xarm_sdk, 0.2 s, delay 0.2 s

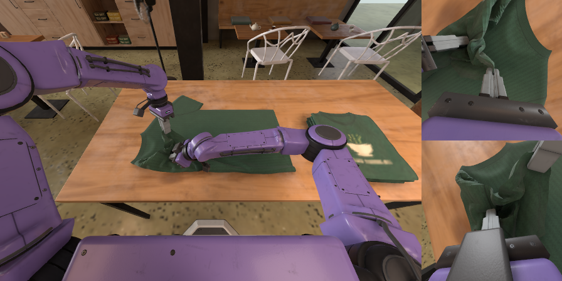R 407 155 23, 22 66 -72, 95 -31 1, 0. L 510 189 81, -19 0 -98, 66 74 -13, 2. Base. Head 0 54. Camera 122 -1 542, 58 0 -81, 0 -100 0
right.set_servo_cartesian([407.2, 154.6, 23.0, 179.3, -43.8, 72.4])
right.set_gripper_position(0)
left.set_servo_cartesian([510.2, 188.6, 80.8, -172.6, -8.1, 137.5])
left.set_gripper_position(22)
base.move(0.0, 0.0, 0.0)
head.move(0.0, 54.4)

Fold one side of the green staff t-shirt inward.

right.set_servo_cartesian([405.3, 152.7, 30.1, 179.7, -43.0, 72.3])
right.set_gripper_position(1)
left.set_servo_cartesian([511.9, 189.0, 81.1, -172.6, -8.2, 137.6])
left.set_gripper_position(12)
